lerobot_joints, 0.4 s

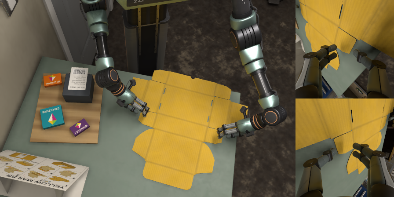R joints -33 -3 106 34 -54 -70, 306 -110 40, 38 48 -79, 49 62 61, 40, tips 0 -29 146, 12 28 147, -12 28 147. L joints 22 13 49 49 -85 -114, 483 220 40, -8 -61 -79, 11 78 -62, 40, tips 0 29 146, 12 -28 147, -12 -28 147. Torso joints 881. Base. Camera 843 -203 1278, -43 10 -90, 20 98 1
{"right_j1.pos": -32.6, "right_j2.pos": -3.0, "right_j3.pos": 105.8, "right_j4.pos": 34.4, "right_j5.pos": -54.3, "right_j6.pos": -70.0, "right_grip.pos": 31, "right_thumb_x.pos": 0.0, "right_thumb_y.pos": -29.2, "right_thumb_z.pos": 145.5, "right_index_x.pos": 11.5, "right_index_y.pos": 27.6, "right_index_z.pos": 146.7, "right_middle_x.pos": -11.5, "right_middle_y.pos": 27.6, "right_middle_z.pos": 146.7, "left_j1.pos": 21.6, "left_j2.pos": 13.1, "left_j3.pos": 49.4, "left_j4.pos": 49.2, "left_j5.pos": -85.2, "left_j6.pos": -114.2, "left_grip.pos": 32, "left_thumb_x.pos": 0.0, "left_thumb_y.pos": 29.2, "left_thumb_z.pos": 145.5, "left_index_x.pos": 11.5, "left_index_y.pos": -27.7, "left_index_z.pos": 146.6, "left_middle_x.pos": -11.5, "left_middle_y.pos": -27.7, "left_middle_z.pos": 146.6, "t1.pos": 881.3, "forward.pos": 0.0, "left.pos": 0.0, "turn_left.pos": 0.0}

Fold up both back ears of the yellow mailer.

{"right_j1.pos": -32.2, "right_j2.pos": -2.9, "right_j3.pos": 104.7, "right_j4.pos": 34.7, "right_j5.pos": -53.7, "right_j6.pos": -70.4, "right_grip.pos": 32, "right_thumb_x.pos": 0.0, "right_thumb_y.pos": -29.5, "right_thumb_z.pos": 145.6, "right_index_x.pos": 11.5, "right_index_y.pos": 27.8, "right_index_z.pos": 147.1, "right_middle_x.pos": -11.5, "right_middle_y.pos": 27.8, "right_middle_z.pos": 147.1, "left_j1.pos": 22.2, "left_j2.pos": 13.0, "left_j3.pos": 47.5, "left_j4.pos": 49.1, "left_j5.pos": -84.4, "left_j6.pos": -115.2, "left_grip.pos": 32, "left_thumb_x.pos": 0.0, "left_thumb_y.pos": 28.7, "left_thumb_z.pos": 145.9, "left_index_x.pos": 11.5, "left_index_y.pos": -27.8, "left_index_z.pos": 147.3, "left_middle_x.pos": -11.5, "left_middle_y.pos": -27.8, "left_middle_z.pos": 147.3, "t1.pos": 881.3, "forward.pos": 0.1, "left.pos": 0.0, "turn_left.pos": 0.0}
